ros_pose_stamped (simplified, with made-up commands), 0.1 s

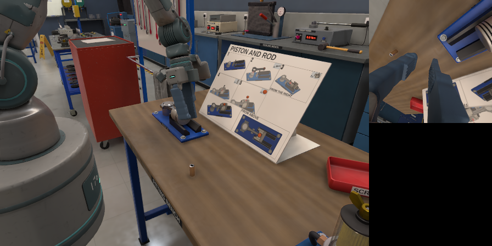R 459 116 104, 12 -29 -95, 62 77 -16, 28. Camera 336 -566 417, 13 89 -44, 99 -16 -3
pose: {position: {x: 0.4588, y: 0.1158, z: 0.1041}, orientation: {x: 0.320, y: 0.934, z: -0.122, w: 0.105}}
gripper: {position: 0.0281}

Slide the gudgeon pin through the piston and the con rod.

pose: {position: {x: 0.4523, y: 0.0779, z: 0.1012}, orientation: {x: 0.244, y: 0.962, z: -0.098, w: 0.074}}
